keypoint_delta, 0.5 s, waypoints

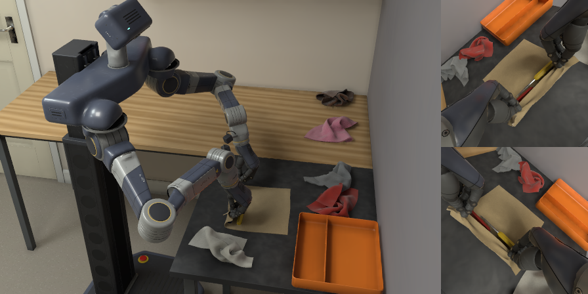R 24 1072 1305, -35 92 16, 94 35 3, 0, tips 13 49 122, 21 51 126, 3 51 125, -12 48 122, -27 49 110. L 52 1071 1464, -38 92 0, -84 -35 41, 0, tips 12 -50 122, 22 -47 124, 2 -51 125, -12 -47 122, -28 -49 109. Base. Camera 1129, -1 54 84, 100 1 0

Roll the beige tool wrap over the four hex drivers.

R531508494480487505478491505t507534479i498477488m502489494r500500500l500500500 L531507494479488505477492506t508467479i497519490m503511494r500500500l500499500 B500500500
